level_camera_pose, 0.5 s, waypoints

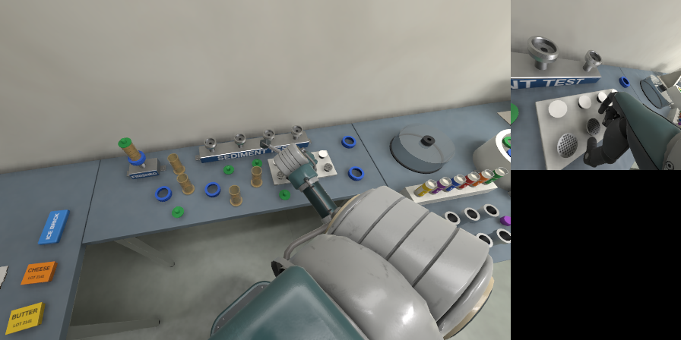R 147 682 430, 0 100 0, 63 0 78, 31, tips 16 15 107, 16 79 108, 6 44 74, -10 40 66, -21 39 60. Base. Head -38 58. Camera 710, 0 84 53, 100 0 0
R537670357500600500563500578031t500500500i500500500m500500500r500500500l500500500 B500500500 E500500

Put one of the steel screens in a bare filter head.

R537673358500600500563500578025t501504499i501495499
